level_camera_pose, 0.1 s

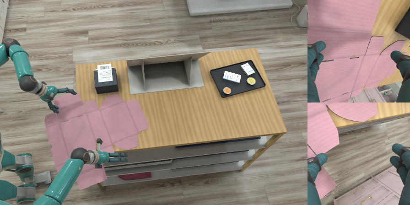R -173 1310 400, 47 85 23, 88 -47 -7, 108, tips 0 -63 146, 12 62 147, -12 62 147. L -444 1303 702, 47 88 10, 74 -45 50, 113, tips 0 64 146, 12 -62 147, -12 -70 147. Base. Camera 2203, 1 88 47, 100 -1 0
R457827350547585523588453493108t500500500i500500500m500500500 L389826425547588510574455550113t500500500i500500500m500500500 B500500500

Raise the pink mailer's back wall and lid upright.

R457825350533590530593475473093t500506500i500489500m500489500 L388825416544590504561467572105t500494500i500510499m500496500
